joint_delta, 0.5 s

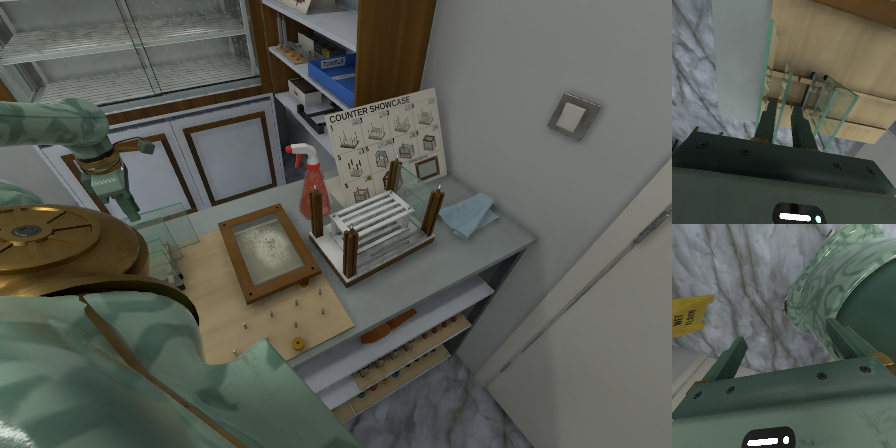R joints -38 9 -10 75 10 -39 5, -9 -254 641, 1 0 -100, -32 95 -1, 110. L joints 69 110 -99 74 129 -74 141, 134 736 1054, 0 0 -100, -31 -95 0, 22. Torso joints 477. Base. Camera 86 57 1518, 51 49 -71, 69 -72 0

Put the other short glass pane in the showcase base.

L500496493496498508494500 B500500500
